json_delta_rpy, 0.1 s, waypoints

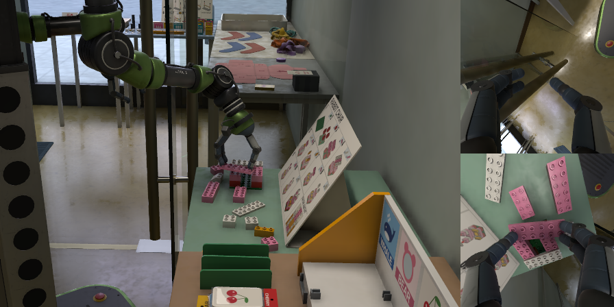R 447 -260 851, -1 0 -100, -51 86 0, 67, tips 0 -41 145, 12 43 147, -12 43 147. L 336 167 966, 52 -11 -85, -83 17 -53, 41, tips 0 29 145, 12 -28 147, -12 -28 147. Base. Camera -383 -1380 1436, 54 75 -37, 82 -58 2

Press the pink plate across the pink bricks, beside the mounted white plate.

{"right": {"position": {"x": 51.8, "y": 26.1, "z": 1.2}, "rotation": {"roll": 0.7, "pitch": -0.5, "yaw": 18.6}, "grip": 0.42, "thumb": {"thumb_x": 0.0, "thumb_y": 20.7, "thumb_z": -3.9}, "index": {"index_x": 0.0, "index_y": -17.8, "index_z": -2.0}, "middle": {"middle_x": 0.0, "middle_y": -17.9, "middle_z": -2.0}}, "left": {"position": {"x": 0.2, "y": 0.2, "z": -0.1}, "rotation": {"roll": 0.0, "pitch": 0.4, "yaw": 0.2}, "thumb": {"thumb_x": 0.0, "thumb_y": 0.2, "thumb_z": 0.2}, "index": {"index_x": 0.0, "index_y": -0.6, "index_z": -0.5}, "middle": {"middle_x": 0.0, "middle_y": -0.6, "middle_z": -0.5}}, "base": {"forward": 0.1, "left": 0.0, "turn_left": 0.0}}
